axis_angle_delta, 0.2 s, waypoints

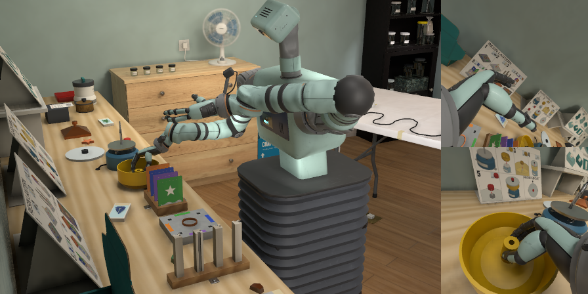R 448 -389 43, 45 36 -82, 63 -78 0, 27, tips 13 19 104, 17 59 105, 3 59 105. L 432 83 413, 28 -96 -5, -90 -28 33, 81, tips 13 10 103, 18 -89 104, 3 -89 105. Base. Camera 873 1372 783, -37 -86 -34, -92 40 -2

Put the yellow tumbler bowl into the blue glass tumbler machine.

right position: 0.0 -0.2 2.1; rotation: 0.06 0.13 -0.99 0.5; gripper: 1.2; thumb: 0.2 2.1 -0.6; index: -0.1 -1.4 -0.4; middle: 0.0 -0.8 -0.2
left position: 0.0 0.0 0.0
base: 0.0 0.0 0.0
